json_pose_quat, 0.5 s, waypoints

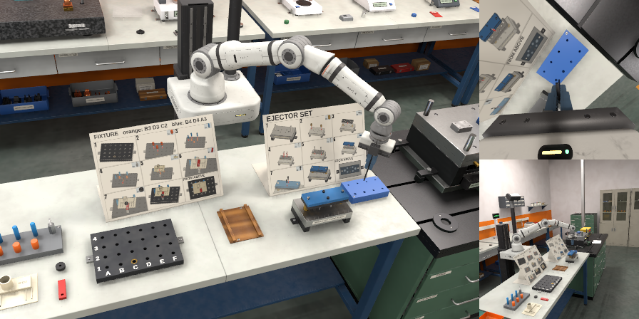R 651 423 157, -1 0 -100, 74 67 -1, 4. Base. Camera 1633 -515 1150, -71 31 -63, 34 94 8
{"arm": {"position": [0.651, 0.423, 0.157], "rotation": [0.003, -0.404, -0.915, 0.002], "gripper": 0.004}, "base": [0.000, 0.000, 0.000]}

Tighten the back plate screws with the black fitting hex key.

{"arm": {"position": [0.645, 0.440, 0.107], "rotation": [0.004, -0.177, -0.984, 0.000], "gripper": 0.000}, "base": [0.000, 0.000, -0.001]}
